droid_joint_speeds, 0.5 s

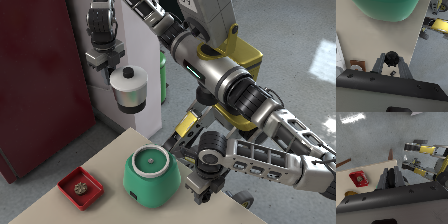R joints 148 29 -120 104 -42 85 -47, 361 -114 973, 0 -1 -100, -96 -28 0, 16. L joints 134 83 -118 129 -76 99 146, 308 325 843, 1 0 -100, -98 -17 -1, 37. Torso joints 216. Base. Camera 624 630 1609, -38 -59 -72, -84 55 0

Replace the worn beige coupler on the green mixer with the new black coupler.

[0.00, 0.00, 0.00, 0.00, 0.00, 0.00, 0.00, 1.00, 0.15, -0.38, 0.31, -0.32, 0.43, 0.25, 0.09, 0.76, 0.000, 0.000, 0.000, 0.000]
